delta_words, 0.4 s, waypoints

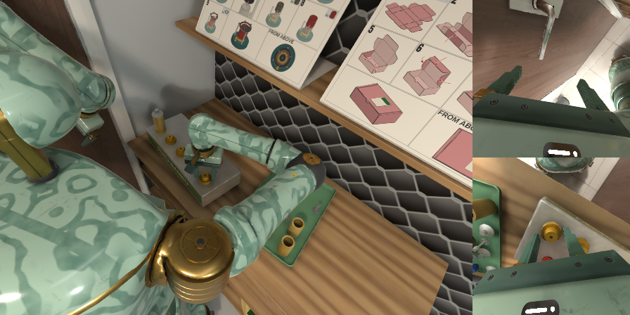R -54 666 479, 1 100 -1, -99 1 12, 47. L -420 490 502, -63 74 24, 60 65 -47, 110. Base. Camera 772, 6 76 64, 100 -8 0

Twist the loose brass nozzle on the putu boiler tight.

R down 1 close 47 L right 0 B500500500
